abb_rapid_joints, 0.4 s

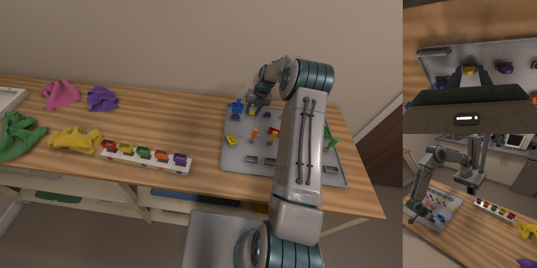R joints 5 57 7 71 0 53 0, 700 6 887, 0 10 -100, -1 -100 -10, 39. Torso joints 569. Base. Camera -2 161 1573, 60 9 -79, 15 -99 0
MoveAbsJ [5.4,57.4,7.1,70.5,-0.4,52.5,-0.4], vmax, fine, tool0;
g_MoveTo 39.0;
Set_torso [569.2];
Set_base [0.0,0.0,0.0];

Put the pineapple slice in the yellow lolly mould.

MoveAbsJ [5.4,57.3,7.1,70.5,-0.4,52.6,-0.4], vmax, fine, tool0;
g_MoveTo 35.0;
Set_base [0.2,0.0,0.0];
